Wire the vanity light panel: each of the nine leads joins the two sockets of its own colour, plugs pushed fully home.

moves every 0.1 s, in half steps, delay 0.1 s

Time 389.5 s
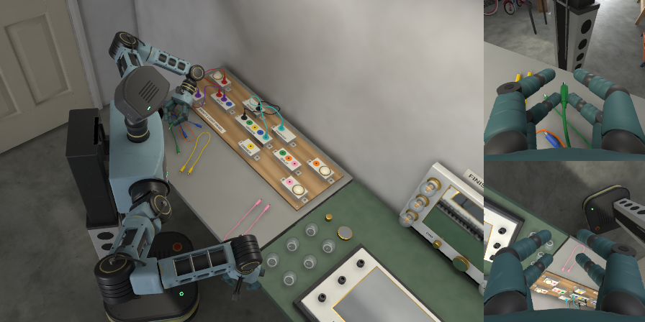C552 R522801378503599513403500524031t519476631i519524631m481524631r481476631e446756356 L454841563464548420409500541022t519519631i519481631m481489629r481511629e405781597

L542384498510474496500
L540384498510474498500e480504488
L538382498508472498500
L536380498506472498500
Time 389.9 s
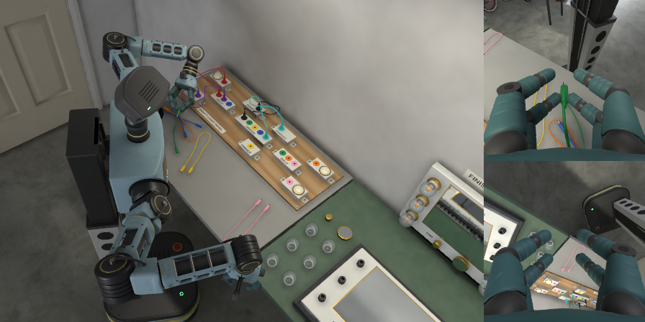C552 R522801378503599513403500524031t519476631i519524631m481524631r481476631e446756356 L462819563479557420403500525022t519519631i519481631m481489629r481511629e398781593

L532380496504472498500
L528378494504472500500
L524378494502470500500
L522376492500470500500
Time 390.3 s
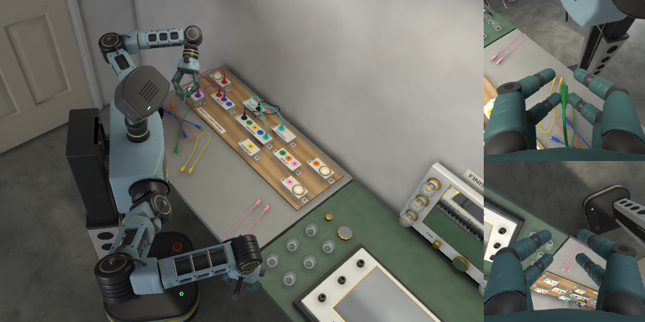C552 R522801378503599513403500524031t519476631i519524631m481524631r481476631e446756356 L467801562491560421401500511022t519519631i519481631m481489629r481511629e398780593

L518376492498468500500
L516376492496468500500e522498512
L514376492496468498500e524500514
L512376492494468498500e534498518
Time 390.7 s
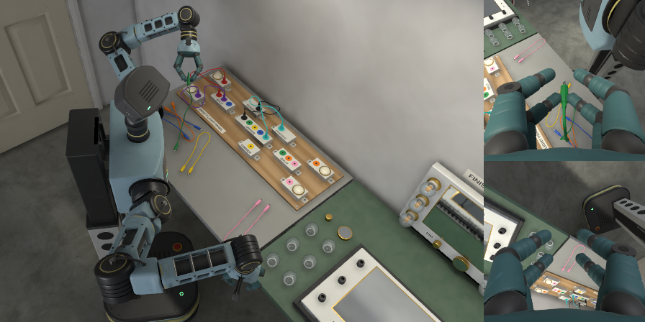C552 R522801378503599513403500524031t519476631i519524631m481524631r481476631e446756356 L471780561506561421400500492022t519519631i519481631m481489629r481511629e400779594

L512374490494470498500
L512374490494470500500
L512376490496470500500
L510380490496470498500
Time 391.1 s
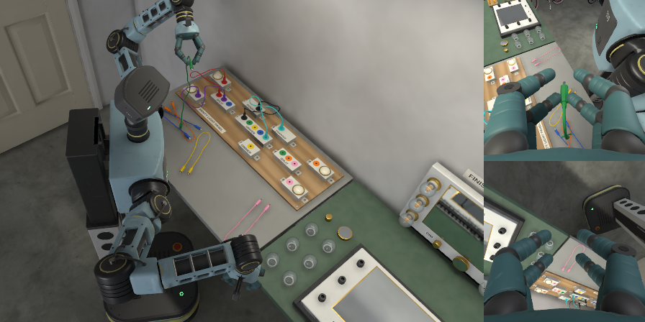C552 R522801378503599513403500524031t519476631i519524631m481524631r481476631e446756356 L474756560523560424404500472022t519519631i519481631m481489629r481511629e411778599

L510386492494472498500
L508402492494476498500
L508420494494480498500
L506442494496486498500
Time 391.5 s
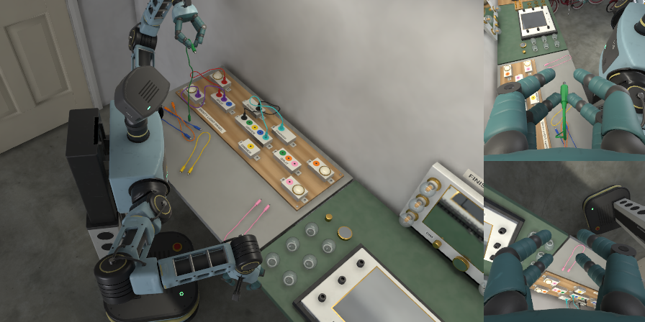C552 R522801378503599513403500524031t519476631i519524631m481524631r481476631e446756356 L476738559535559427410500457022t519519631i519481631m481489629r481511629e433776603

L502460494498490500500
hold
hold
hold
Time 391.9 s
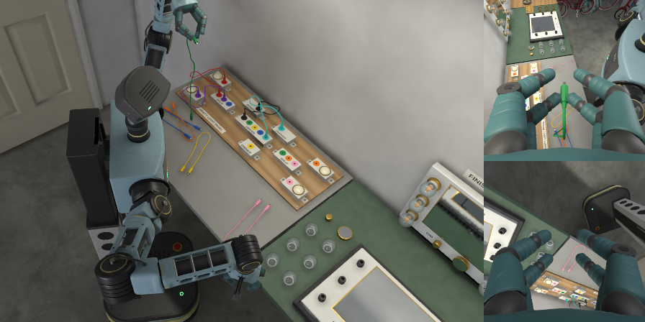C552 R522802378503599513403500524031t519476631i519524631m481524631r481476631e446756356 L477732558540558429413500451022t519519631i519481631m481489629r481511629e441774602

hold
hold
hold
hold
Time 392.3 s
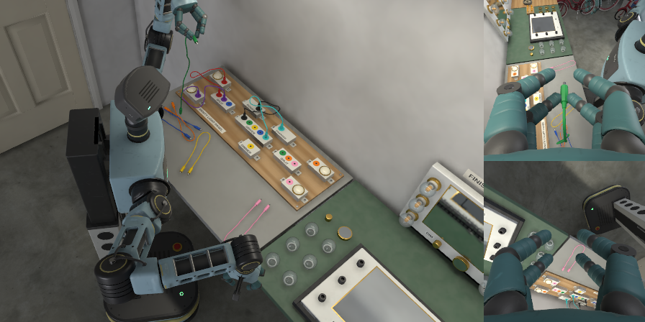C552 R522801378503599513403500524031t519476631i519524631m481524631r481476631e446756356 L477732558540558429413500451022t519519631i519481631m481489629r481511629e441774602

hold
hold
L498498500
hold
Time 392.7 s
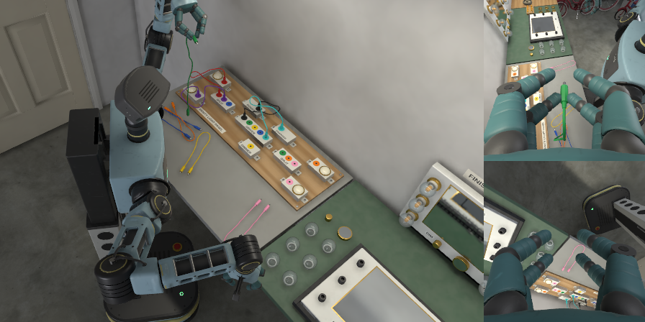C552 R522801378503599513403500524031t519476631i519524631m481524631r481476631e446756356 L477732558540558429413500451022t519519631i519481631m481489629r481511629e441774602

hold
hold
hold
hold
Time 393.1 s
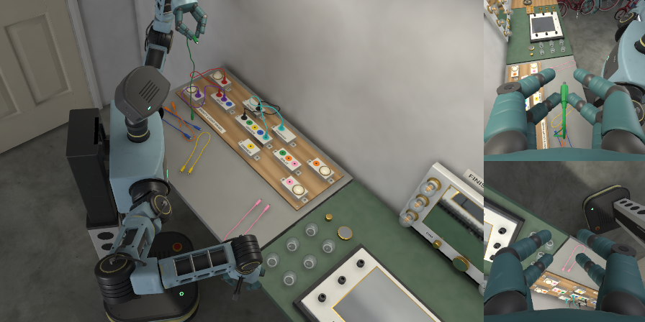C552 R522801378503599513403500524031t519476631i519524631m481524631r481476631e446756356 L477731558540558429413500451022t519519631i519481631m481489629r481511629e441774602

hold
hold
hold
hold
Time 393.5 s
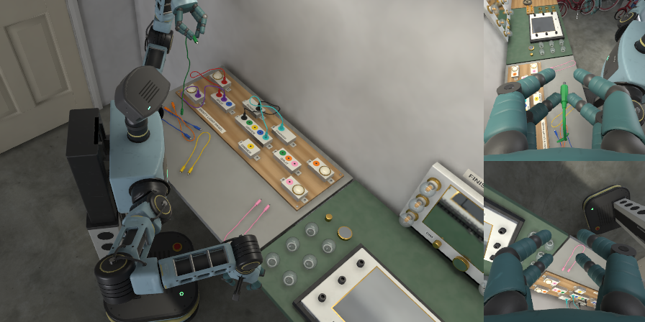C552 R522801378503599513403500524031t519476631i519524631m481524631r481476631e446756356 L477731558540558429413500451022t519519631i519481631m481489629r481511629e441774602

hold
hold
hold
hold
